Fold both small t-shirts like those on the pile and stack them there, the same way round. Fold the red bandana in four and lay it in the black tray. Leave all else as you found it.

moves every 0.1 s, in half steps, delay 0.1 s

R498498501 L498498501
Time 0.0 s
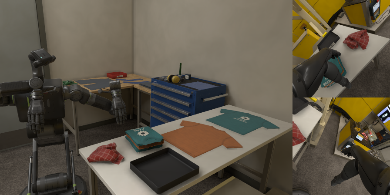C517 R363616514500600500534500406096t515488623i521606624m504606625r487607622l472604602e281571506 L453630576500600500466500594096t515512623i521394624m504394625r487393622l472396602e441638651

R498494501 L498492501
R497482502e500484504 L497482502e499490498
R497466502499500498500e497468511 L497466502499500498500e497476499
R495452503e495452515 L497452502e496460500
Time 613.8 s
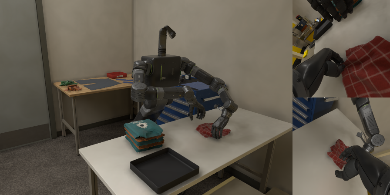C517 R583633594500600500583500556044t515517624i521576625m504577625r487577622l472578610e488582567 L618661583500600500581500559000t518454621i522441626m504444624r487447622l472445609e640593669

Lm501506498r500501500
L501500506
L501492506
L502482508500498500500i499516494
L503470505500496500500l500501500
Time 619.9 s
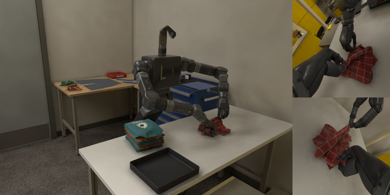C517 R606662589504600501595496531001t517545618i521559623m504564623r487566622l472568610e506597575 L631638611500600500524500597000t518454621i523441626m504445624r487448622l472447609e658577709

Rt500501501m500497501r500496500l500495500
R504498502t500503500i500495499m500497500r500496500
R503498501i500495499m500496500r500496500l500496500
R504498502t500504499i500494499
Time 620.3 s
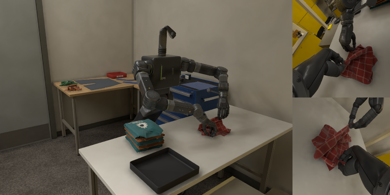C517 R607662589504600501595496531000t517545620i521559624m504561624r487560622l472562610e507597575 L631638611500600500524500597000t518454621i523441626m504445624r487448622l472447609e658577709

R504498502t500507498i500492498m501496499r500497500
Rt501510496i499491497m501496498l501498500
R501500502t501512495i499490496m500495498r500498500l500498500
R503500501
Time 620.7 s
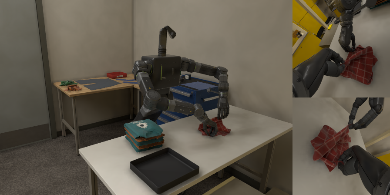C517 R608662589504600501595495531000t517545620i521558624m504559624r487557622l472559610e508597576 L631638611500600500524500597000t518454621i523441626m504445624r487448622l472447609e658577709

R504500502t501512495i500489496r500499500l500499500
R504498502m501495499r500499500l500499500
Rt501513495i500488496r500499500
Rr500498500l500498500
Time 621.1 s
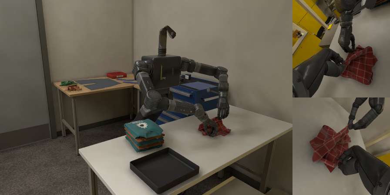C517 R609662590504600501595495531000t517546620i521558625m504557624r487555622l472557610e509597576 L631638611500600500524500597000t518454621i523441626m504445624r487448622l472447609e658577709

Rt501513494i499487496m500495498
Rt501514494m500494498r500498500
Rl500499500
Rt501515493i498486495m500495498l500498500
Rm500495498r500499500
Rt501516493
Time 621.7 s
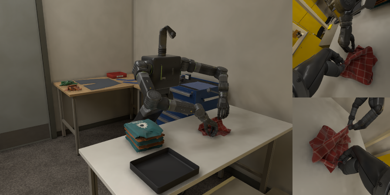C517 R609661590504600501595495531000t516546621i520558626m504556625r487552622l472554610e509597576 L631638611500600500524500597000t518454621i523441626m504445624r487448622l472447609e658577709

Rm501495498
Ri500485495m501494498r500499499
Ri500485494
Rr500499500l500499500
Rt501517492i499485494
Rr500499500
hold
R496494500500502500500
R496484500500504500500
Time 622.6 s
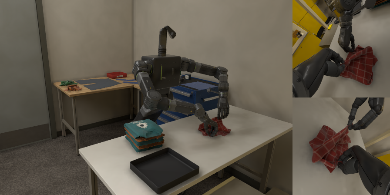C517 R609661590505600501595495531000t517545622i521558626m504555625r487551621l472553610e509597576 L631638611500600500524500597000t518454621i523441626m504445624r487448622l472447609e658577709

R495474499500506500500
R495468499500506500500e496478489
R494466497500508500500
R494464497500508500500
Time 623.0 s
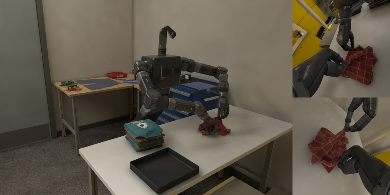C517 R609656589504600501596496526000t517546622i521558626m504554625r487551621l472553610e508593574 L631638611500600500524500597000t518454621i523441626m504445624r487448622l472447609e658576709

R495466499501506502500
R495466499501506502500
R495470499500506500500
R494474497500506500500
